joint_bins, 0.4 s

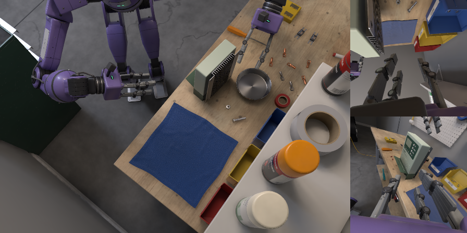R joints 66 41 -14 118 -79 73 -39, 481 75 1092, -12 92 -38, 97 19 15, 44. L joints -11 82 70 106 -65 70 -20, 504 447 1205, 69 -44 -58, 52 85 -3, 51. Torso joints 407. Camera 991 150 2139, -32 1 -95, 13 99 -3

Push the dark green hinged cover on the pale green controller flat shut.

141 114 100 146 81 121 132 25 164 139 69 94 164 105 41 57 128
